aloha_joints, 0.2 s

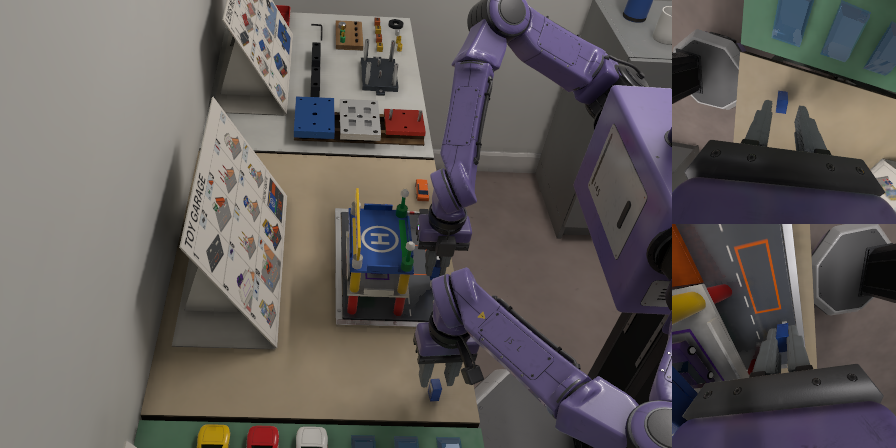R joints 121 11 52 109 -49 -63 5, 405 -12 63, 0 -1 -100, -100 -3 0, 15. L joints 86 66 84 121 -66 -99 3, 425 240 62, 0 0 -100, 99 12 0, 34. Torso joints 714. Base. Camera 641 911 1058, -3 -72 -69, -100 -2 6
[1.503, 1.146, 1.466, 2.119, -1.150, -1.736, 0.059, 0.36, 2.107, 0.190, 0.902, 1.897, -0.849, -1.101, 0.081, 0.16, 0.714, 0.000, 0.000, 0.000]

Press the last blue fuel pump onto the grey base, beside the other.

[1.503, 1.147, 1.466, 2.119, -1.149, -1.735, 0.058, 0.36, 2.089, 0.174, 0.896, 1.885, -0.871, -1.078, 0.090, 0.00, 0.714, 0.000, 0.000, 0.000]
